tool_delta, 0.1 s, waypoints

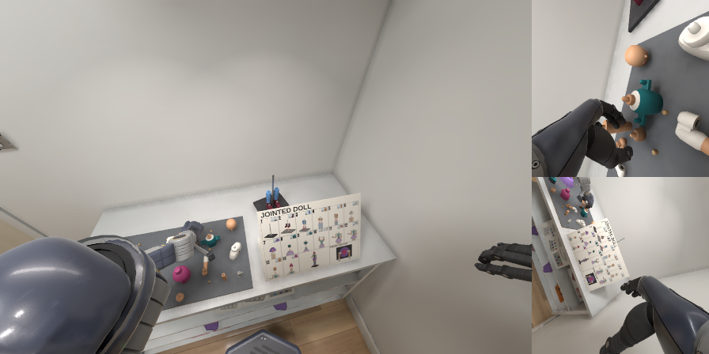R 456 355 91, 27 94 21, -62 0 78, 96, tips 15 -12 123, 21 106 124, 4 106 125, -13 107 122, -28 104 102. L -322 725 390, -48 87 12, -25 0 -97, 39, tips 15 -20 125, 24 -74 126, 6 -74 125, -10 -40 66, -22 -39 59. Base. Camera 788, 0 68 74, 100 0 0

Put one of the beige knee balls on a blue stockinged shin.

R500499500501500500500t500500500 L501500504500500500501t500501500i500500500m500500501r500499500l500500500 B500500500
